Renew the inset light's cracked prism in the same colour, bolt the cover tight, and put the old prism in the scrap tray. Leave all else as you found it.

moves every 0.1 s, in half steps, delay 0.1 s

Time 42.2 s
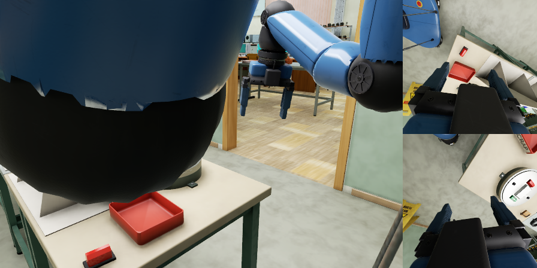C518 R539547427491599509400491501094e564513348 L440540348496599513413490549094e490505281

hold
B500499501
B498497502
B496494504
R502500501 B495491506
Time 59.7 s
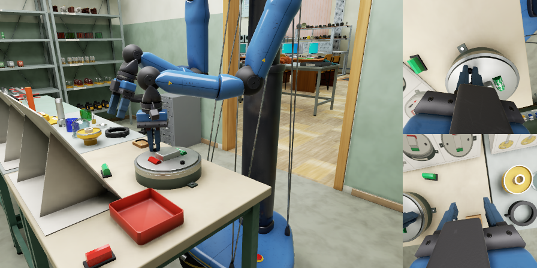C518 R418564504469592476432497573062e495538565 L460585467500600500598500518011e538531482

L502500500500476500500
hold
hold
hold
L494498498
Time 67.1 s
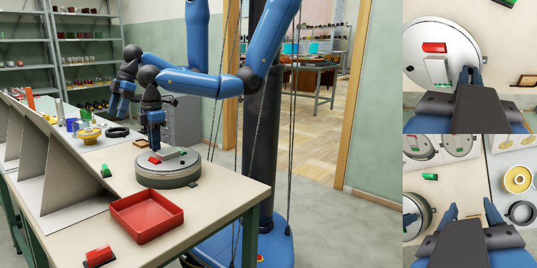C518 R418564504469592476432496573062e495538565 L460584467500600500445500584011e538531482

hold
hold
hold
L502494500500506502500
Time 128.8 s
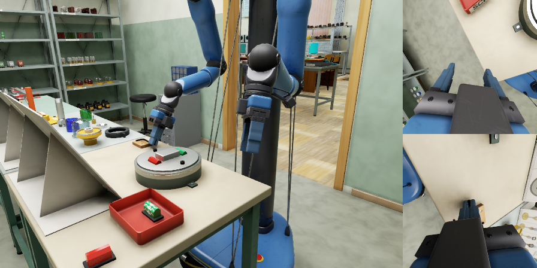C518 R449597513463587466436450442005e517528595 L528566411481592467495533594070e575537496

hold
hold
R500488500
R498474498502506498500
R492462496506522492500
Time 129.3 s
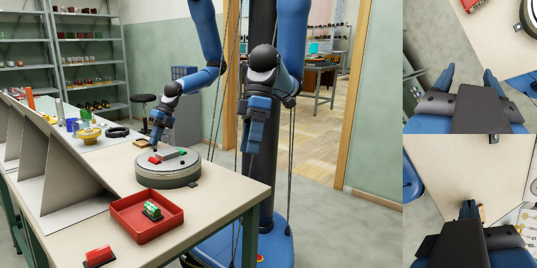C518 R449596513463587466436450442005e517528595 L528566410481592467495533594070e575537496

R486454489511542484500
R483452471515556473500
R482454451518566463500
R487464429516564453500
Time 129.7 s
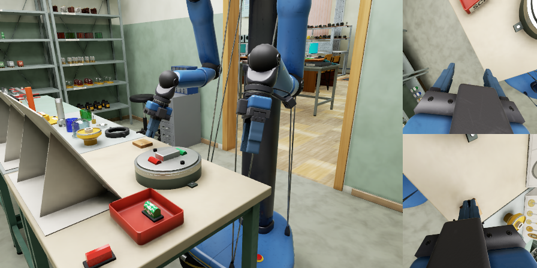C518 R446587510467593482417462460005e509533588 L528566411481592467495533594070e575537496

R492474412512556448500
R492478404506552446500
R494478402500550446500
R494478400494550446500 L500498502
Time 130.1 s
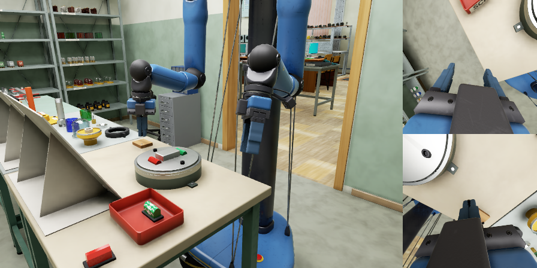C518 R444581492500600499400500500005e489537557 L528566410481592467495533594070e575537496

R494478400488550447500
R496480404484546451500
R498482410482540453500
R505486428482528459500
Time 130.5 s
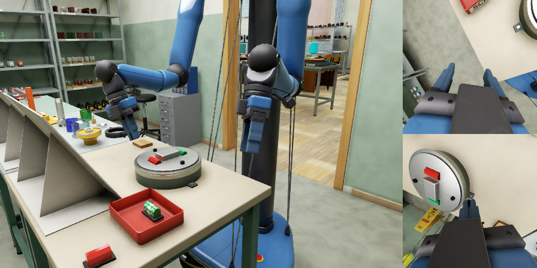C518 R443576468540590483417543536005e470531537 L527566410481592467495533594070e575537496

R510492448481518467500
R516494463481512471500
R517496469481508471500
R519498475483504471500
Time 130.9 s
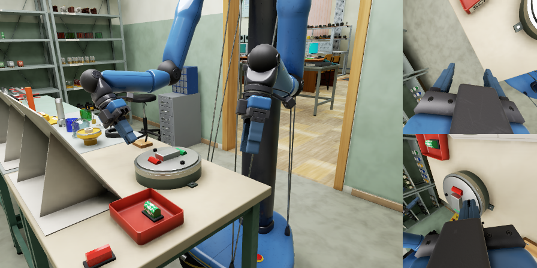C518 R445574457556576468434565539005e467529535 L527566410481592467495533594070e575537496

R523498477483502471500
R523498477483500473500
R521498479483500475500
R513498486489502484500
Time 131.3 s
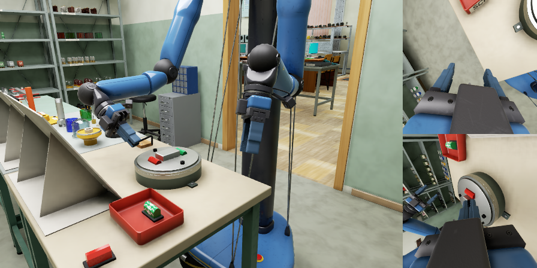C518 R450574452570557458451582530005e464527533 L528566410481592467495533594070e575537496

hold
R500500502500500500500
R500500502
hold
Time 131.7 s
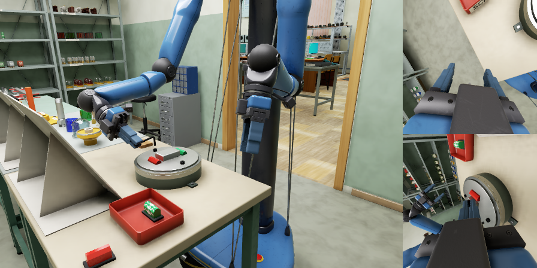C518 R451574450574550455457587526005e463526532 L528566411481592467495533594070e575537496

hold
hold
R500500502490502508500
R500502506479502513500
R500504506484502509500
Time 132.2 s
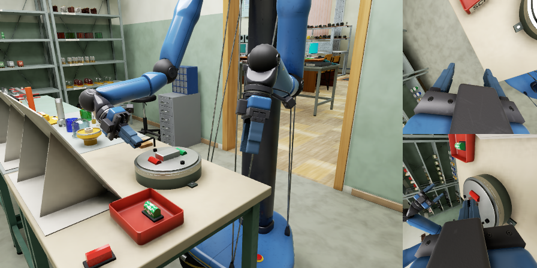C518 R451574451571550451453586520005e465528535 L527566410481592467495533594070e575537496

R500506502492502504500
hold
hold
hold
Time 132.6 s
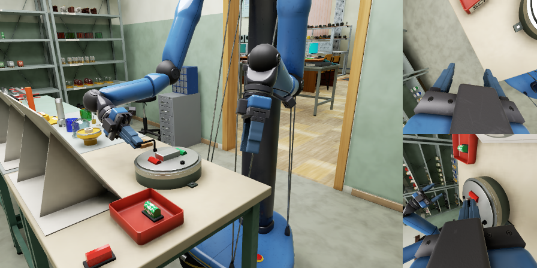C518 R451574451570549448452586518005e466529536 L528566411481592467495533594070e575537496

hold
hold
R502502500498500502500
hold
hold
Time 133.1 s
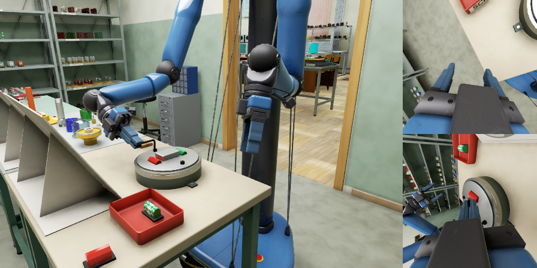C518 R451574451570549448452586517005e466529536 L528566411481592467495533594070e575537496

R504502500
R504504502
R502506504502500498500
R500510502508500496500
R498512500512502494500
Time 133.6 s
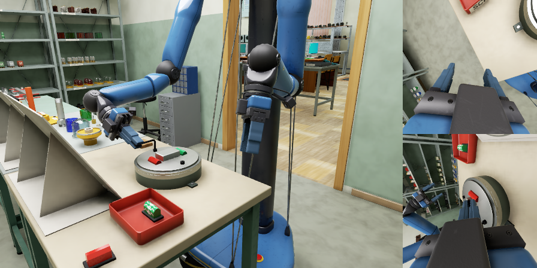C518 R451575451570549449453586519005e466529536 L528566411481592467495533594070e575537496

R492512504512514492500
R486512507510526492500
R484508511504532498500
R483506513500532502500
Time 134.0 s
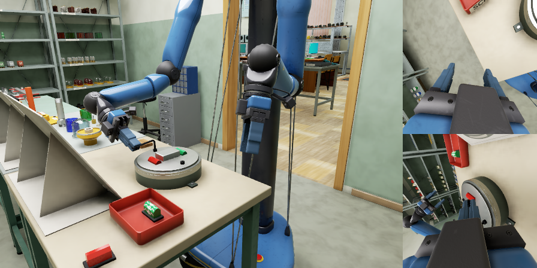C518 R449577452566549444462587531005e466529537 L527566410481592467495533594070e575537496

R483504513500532502500
R485506515500532502500
R485504515500532502500
R487504518500534502500
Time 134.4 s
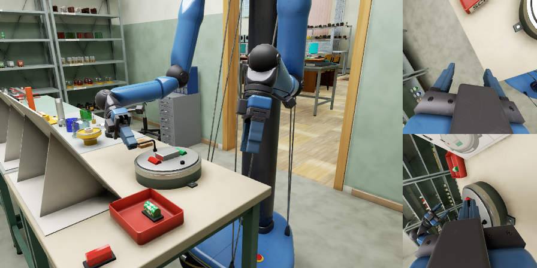C518 R445577455550549429471587540005e474534547 L528566411481592467495533594070e575537496

R487504518500534502500
R489504520500532502500
R489504520500532502500
R491504520502532502500
